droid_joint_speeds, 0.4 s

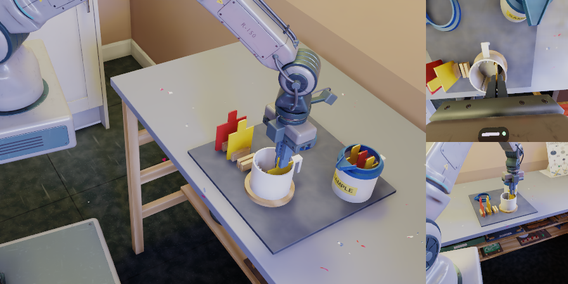R joints 33 51 -5 78 5 51 -48, 553 -368 935, 0 0 -100, 13 -99 0, 2. Torso joints 590. Base. Camera 50 -1026 1687, 34 67 -66, 91 -41 6

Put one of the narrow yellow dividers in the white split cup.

[0.00, 0.02, 0.00, 0.00, 0.00, -0.02, 0.00, 1.00, 0.000, 0.000, 0.000, 0.000]
